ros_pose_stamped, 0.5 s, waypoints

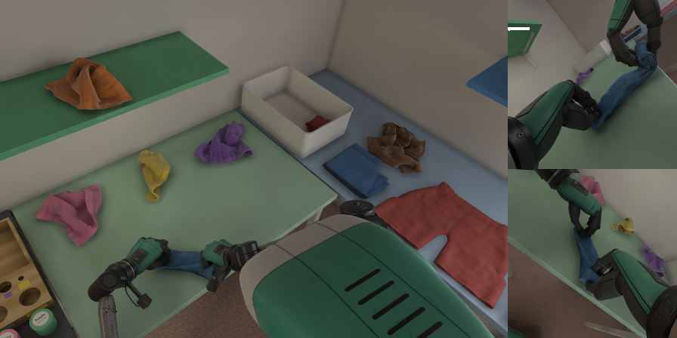R 421 -55 41, 2 0 -100, 99 10 2, 5, tips 16 40 123, 21 59 125, 4 60 124, -13 56 122, -28 58 109. L 554 21 20, 15 -49 -86, -27 82 -51, 0, tips 15 -39 124, 21 -53 125, 4 -53 125, -13 -49 122, -28 -50 109. Base. Camera 9 265 1015, 48 -50 -72, -65 -75 9
right_pose: {position: {x: 0.4210, y: -0.0551, z: 0.0409}, orientation: {x: 0.670, y: 0.742, z: 0.006, w: 0.008}}
right_gripper: {position: 0.0050}
right_thumb: {thumb_x: 0.0158, thumb_y: 0.0397, thumb_z: 0.1227}
right_index: {index_x: 0.0207, index_y: 0.0593, index_z: 0.1251}
right_middle: {middle_x: 0.0039, middle_y: 0.0603, middle_z: 0.1243}
right_ring: {ring_x: -0.0127, ring_y: 0.0558, ring_z: 0.1220}
right_little: {little_x: -0.0277, little_y: 0.0576, little_z: 0.1095}
left_pose: {position: {x: 0.5536, y: 0.0206, z: 0.0199}, orientation: {x: -0.150, y: 0.952, z: -0.262, w: 0.039}}
left_gripper: {position: 0.0000}
left_thumb: {thumb_x: 0.0151, thumb_y: -0.0395, thumb_z: 0.1236}
left_index: {index_x: 0.0214, index_y: -0.0529, index_z: 0.1250}
left_middle: {middle_x: 0.0040, middle_y: -0.0532, middle_z: 0.1247}
left_ring: {ring_x: -0.0126, ring_y: -0.0485, ring_z: 0.1219}
left_little: {little_x: -0.0280, little_y: -0.0501, little_z: 0.1093}
base: {forward: 0.0000, left: 0.0000, turn_left: 0.000}

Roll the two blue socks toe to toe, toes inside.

right_pose: {position: {x: 0.4323, y: -0.0532, z: 0.0442}, orientation: {x: 0.635, y: 0.762, z: -0.100, w: -0.084}}
right_gripper: {position: 0.0004}
right_thumb: {thumb_x: 0.0168, thumb_y: 0.0488, thumb_z: 0.1198}
right_index: {index_x: 0.0201, index_y: 0.0499, index_z: 0.1224}
right_middle: {middle_x: 0.0038, middle_y: 0.0576, middle_z: 0.1240}
right_ring: {ring_x: -0.0127, ring_y: 0.0542, ring_z: 0.1220}
left_pose: {position: {x: 0.5536, y: 0.0206, z: 0.0193}, orientation: {x: -0.151, y: 0.952, z: -0.263, w: 0.038}}
left_thumb: {thumb_x: 0.0151, thumb_y: -0.0378, thumb_z: 0.1244}
left_index: {index_x: 0.0214, index_y: -0.0528, index_z: 0.1249}
left_middle: {middle_x: 0.0040, middle_y: -0.0531, middle_z: 0.1247}
left_little: {little_x: -0.0280, little_y: -0.0500, little_z: 0.1093}
base: {forward: 0.0006, left: -0.0002, turn_left: 0.000}
